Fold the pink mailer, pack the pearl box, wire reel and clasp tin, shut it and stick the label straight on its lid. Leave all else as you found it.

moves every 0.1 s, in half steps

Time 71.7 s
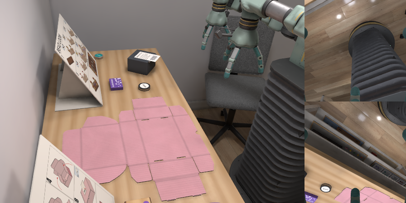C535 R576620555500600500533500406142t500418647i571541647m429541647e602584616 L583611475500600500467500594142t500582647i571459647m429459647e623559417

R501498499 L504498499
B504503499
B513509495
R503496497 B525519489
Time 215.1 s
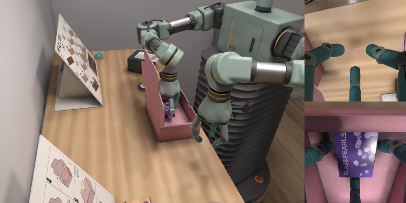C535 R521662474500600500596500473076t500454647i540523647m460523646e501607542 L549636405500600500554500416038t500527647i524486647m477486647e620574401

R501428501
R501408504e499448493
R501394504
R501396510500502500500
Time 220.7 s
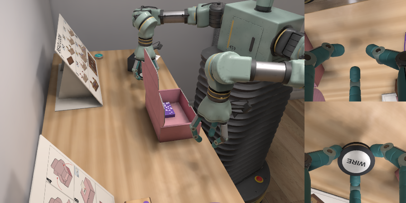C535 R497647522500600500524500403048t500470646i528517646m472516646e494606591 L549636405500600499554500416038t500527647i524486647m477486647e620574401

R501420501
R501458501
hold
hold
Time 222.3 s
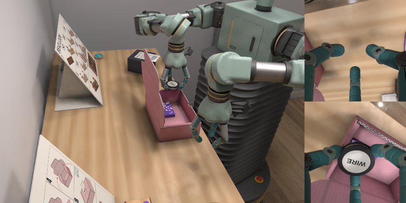C535 R526639485500600500524500403048t500470646i528517646m472516646e497599548 L549636405500600499554500416038t500527647i524486647m477486647e620574401

R506498373
R506496373
R506496373
R507496374
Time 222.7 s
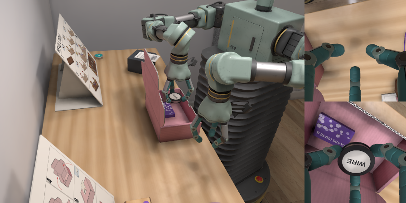C535 R528639462500600501524500403048t500470646i528517646m472516646e506596530 L549636405500600499554500416038t500527647i524486647m477486647e620574401

R505500381
R504524418
R500548459
R499568493
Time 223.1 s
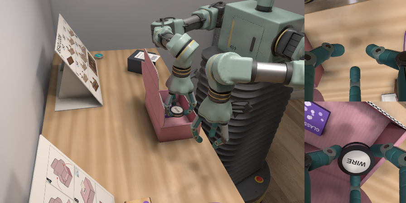C535 R528643449500600501524501403048t500470646i528517646m472516646e515596517 L549636405500600500554500416038t500527647i524486647m477486647e620574401

R498574504
R500570506t500509497i487491495m513494495
R503562503
R501548501
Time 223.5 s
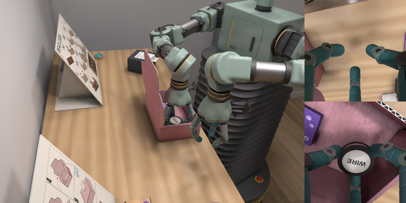C535 R528656449500600500524500403047t500470646i529516646m473516646e516605518 L549636405500600500554500416038t500527647i524486647m477486647e620574401

R501536501
R500526503
R501522504t500507498i490494497m509495497
R501514504t500502499i496498499m503498499
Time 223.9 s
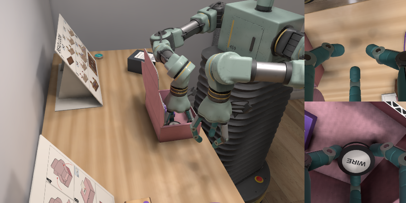C535 R528661449500600500525500403048t500469646i529516646m473516646e516609518 L549636405500600500554500416038t500527647i524486647m477486647e620574401

Rt500499500i501500500m499500500
Rt500498500i502501500m498501500
Rt500497500i503502500m498502500
Rt500496500i503502500m497502500
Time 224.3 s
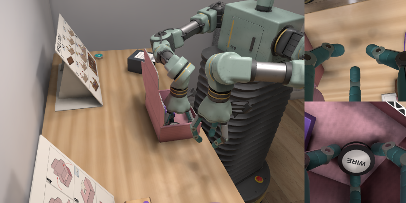C535 R528662449500600500524500403053t500467646i531517646m470517646e516610518 L549636405500600500554500416038t500527647i524486647m477486647e620574401

Rt500493500i505503500m494503500
Rm495503501
Ri502502500m497502501
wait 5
R500496503
hold
hold
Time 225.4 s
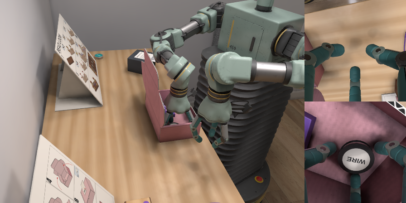C535 R528662449500600500524500403065t500460646i535520646m465521647e516609518 L549636405500600500554500416038t500527647i524486647m477486647e620574401

R501480504
R501458504
R501428504
R501408504
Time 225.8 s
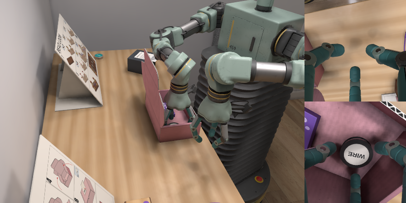C535 R528657449500600500524500403065t500460646i535520646m465521647e515606518 L549636405500600500554500416038t500527647i524486647m477486647e620574401

R500394503
R499396511t500498500i501501500m498500500
R492424551500502500500
R484462596500506500500
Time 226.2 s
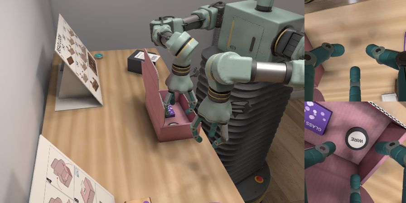C535 R528640451500600500524500403067t500459646i536521646m464521647e514594519 L549636405500600500554500416038t500527647i524486647m477486647e620574401

R474490632500510500500
R472498645501512499500
R474500646501512499500
R476500646501512499500
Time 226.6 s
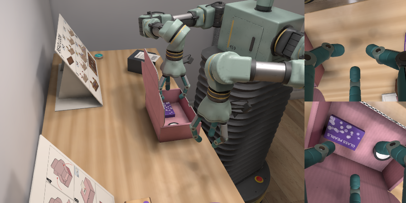C535 R523639473500600499518499402068t500458646i536521646m464521647e501596539 L549636405500600500554500416038t500527647i524486647m477486647e620574401

R478502645501512499500
R477500643501512499500
R475500645501512499500
R474500643500512500500
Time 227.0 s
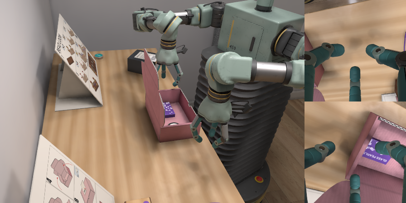C535 R519640495500600499512499401068t500458646i536521646m463521647e494599561 L549636405500600500554500416038t500527647i524486647m477486647e620574401

R475500645500512500500
R472500642501512499500
R450500629503512500500
R427498616503512500500
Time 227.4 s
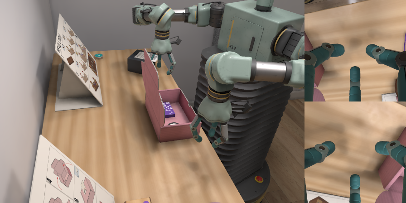C535 R513640522500600499504499400068t500458646i536521646m463521647e493600586 L549636405500600500554500416038t500527647i524486647m477486647e620574401

R406500605500512500500
R398498599500512500500
R395500599500512500500
R397498597501512501500
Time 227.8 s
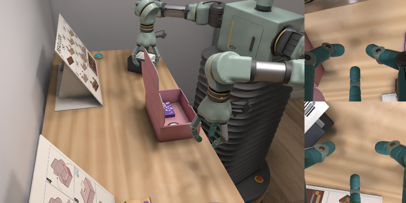C535 R496640539500600499497499400068t500458646i536521646m463521647e497598608 L549636405500600499554500416038t500527647i524486647m477486647e620574401

R397500597501512501500
R397498597501512501500
R395500599501510501500
R394500597501510501500
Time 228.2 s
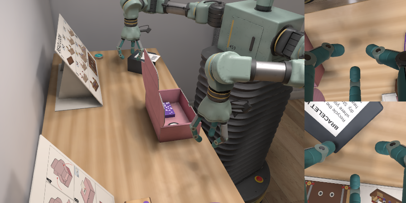C535 R478641556501600500490500401068t500458646i536521646m463521647e502596620 L549636406500600499554500416038t500527647i524486647m477486647e620574401

R395500596501512501500
R397498597501512501500
R397498597500512503500
R397498597500512503500
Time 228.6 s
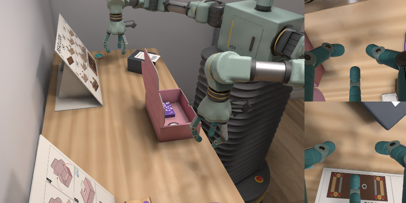C535 R459641572501600500483500401068t500458646i536521646m463521647e505594625 L549636406500600499554500416038t500527647i524486647m477486647e620574401

R398498596499512501500
R397498594501512501500
R400498592501512501500
R404498585501510501500
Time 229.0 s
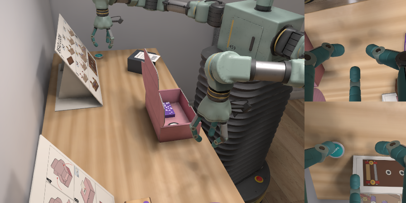C535 R441641589501600499476499403068t500458646i536521646m463521647e503593621 L549636406500600499554500416038t500527647i524486647m477486647e620574401

R432498562501508501500
R463496534
hold
hold
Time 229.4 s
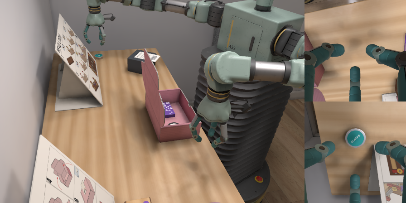C535 R431642597501600499473500404068t500458646i536521646m463521647e500591614 L549636406500600499554500416038t500527647i524486647m477486647e620574401

hold
hold
hold
hold
R506496495
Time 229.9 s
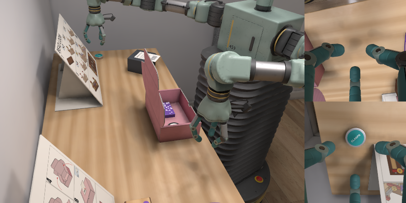C535 R431641597500600500473500404068t500458646i536521646m463521647e500591615 L549636406500600499554500416038t500527647i524486647m477486647e620574401

hold
hold
hold
R503530500
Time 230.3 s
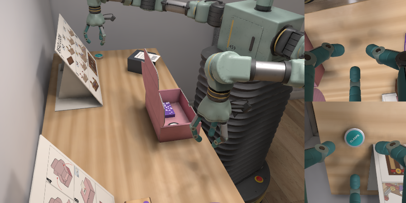C535 R432641596500600500473500404068t500458646i536521646m463521647e500591615 L549636406500600499554500416038t500527647i524486647m477486647e620574401

R501562501
R501590504
R501590504
R503572503
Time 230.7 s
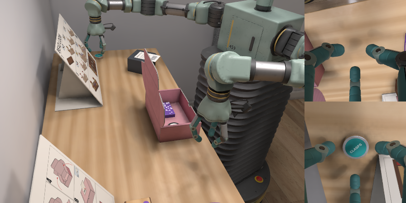C535 R431654597500600500473500404068t500458646i536521646m463521647e500598615 L549636406500600499554500416038t500527647i524486647m477486647e620574401

R503550500
R504534499
R504526499
R503516500
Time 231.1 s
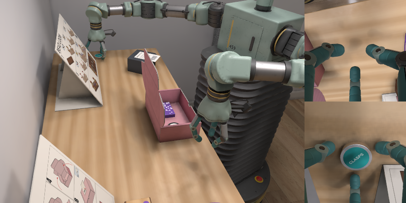C535 R431663597500600500473500404068t500458646i536521646m463521647e500602615 L549636406500600499554500416038t500527647i524486647m477486647e620574401

R503506500
hold
Rt500504500i497498500m504498500
Rt500512500i490494500m510494500
Rm511494500
